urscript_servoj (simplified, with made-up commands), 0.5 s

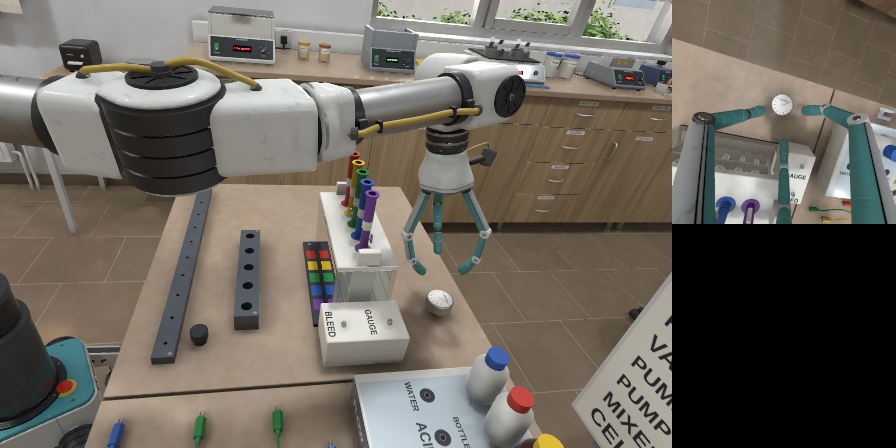R joints 98 53 -87 44 -102 87 -57, 699 -562 120, 12 -17 -98, -67 -74 5, 62, tips 0 -38 199, 32 18 200, -32 19 199. Torso joints 286. Base. Camera 213 -850 526, 54 64 -55, 80 -59 10
servoj([1.7119, 0.9204, -1.5113, 0.7739, -1.7733, 1.5176, -0.9923])
rq_move(165)
set_thumb([0.000, -0.038, 0.199])
set_index([0.032, 0.018, 0.200])
set_middle([-0.032, 0.019, 0.199])
set_torso([0.286])
set_base([0.000, 0.000, 0.0000])

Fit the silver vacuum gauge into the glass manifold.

servoj([1.6282, 0.8624, -1.5051, 0.6451, -1.7645, 1.4165, -1.0398])
set_thumb([0.000, -0.037, 0.199])
set_base([0.000, 0.000, -0.0002])
